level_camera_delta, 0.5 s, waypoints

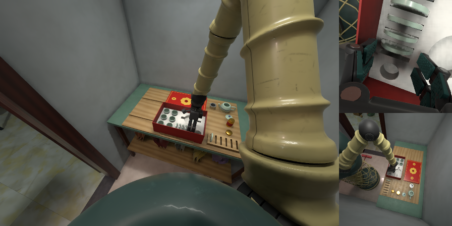R 153 628 467, -5 98 -17, 30 18 94, 73. Base. Head -14 47. Camera 732, 0 73 69, 100 0 0

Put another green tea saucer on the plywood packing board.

R500522496500500500500 B500500500 E501500
